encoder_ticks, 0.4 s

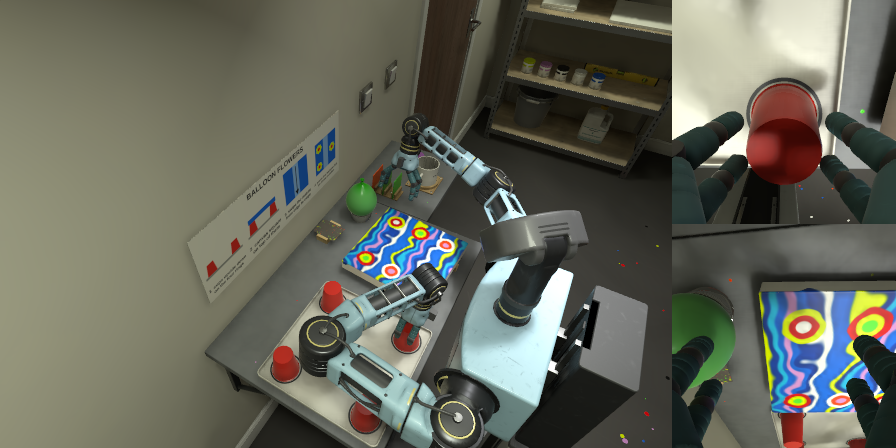R joints 62 65 -37 68 -94 110 4, 490 -471 167, 2 29 -96, -100 7 0, 100, tips 19 -58 131, 19 58 131, -19 58 131, -19 -58 131. L joints 91 2 -96 120 -97 86 28, 252 -65 75, 9 0 -100, 0 -100 0, 57, tips 19 37 131, 19 -37 131, -19 -36 131, -19 37 131. Torso joints 639. Base. Camera 104 553 1095, 37 -60 -71, -85 -52 -1
2758,2784,1625,2821,977,3297,2095,100,19,-58,131,19,58,131,-19,58,131,-19,-58,131,3082,2073,953,3409,945,3032,2367,57,19,37,131,19,-37,131,-19,-36,131,-19,37,131,639,0,0,2048

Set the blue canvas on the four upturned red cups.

2759,2784,1625,2819,976,3297,2094,99,19,-58,131,19,58,131,-19,58,131,-19,-59,131,3102,2083,989,3406,976,3048,2317,99,19,58,131,19,-58,131,-19,-58,131,-19,58,131,639,0,0,2048
